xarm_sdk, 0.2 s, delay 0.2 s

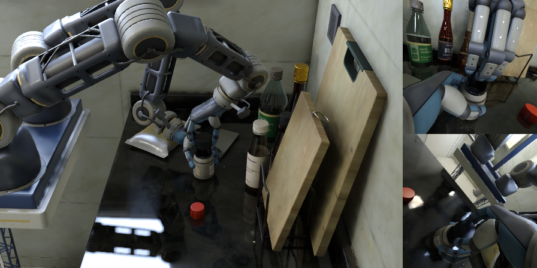R 628 54 116, 0 0 -100, -100 0 0, 37, tips 12 13 104, 18 62 105, 4 63 106, -11 56 102. L 630 55 45, 28 -83 -49, -95 -30 -2, 45, tips 12 -11 104, 18 -67 105, 4 -70 105, -10 -69 102. Camera 654 -1010 807, -2 84 -54, 100 3 1
right.set_servo_cartesian([627.6, 54.2, 116.1, 179.8, -0.1, -90.1])
right.set_gripper_position(392)
right.move_thumb(12.5, 12.8, 104.5)
right.move_index(17.7, 62.2, 105.3)
right.move_middle(3.5, 63.1, 105.6)
right.move_ring(-10.6, 55.7, 102.1)
left.set_servo_cartesian([629.9, 54.7, 45.1, -177.5, -60.9, -74.4])
left.set_gripper_position(471)
left.move_thumb(12.4, -11.4, 104.4)
left.move_index(18.4, -67.4, 105.5)
left.move_middle(3.8, -69.8, 105.3)
left.move_ring(-10.3, -68.8, 101.9)

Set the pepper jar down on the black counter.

right.set_servo_cartesian([627.2, 54.1, 105.8, 179.8, -0.1, -90.1])
right.set_gripper_position(233)
right.move_thumb(15.8, 50.2, 92.2)
right.move_index(17.0, 40.4, 99.3)
right.move_middle(3.4, 49.2, 101.4)
right.move_ring(-10.2, 52.7, 101.3)
left.set_servo_cartesian([629.8, 54.8, 45.2, -177.4, -60.9, -74.5])
left.set_gripper_position(313)
left.move_thumb(14.6, -47.4, 93.4)
left.move_index(17.5, -44.6, 100.3)
left.move_middle(3.3, -58.4, 103.0)
left.move_ring(-9.9, -62.4, 101.1)
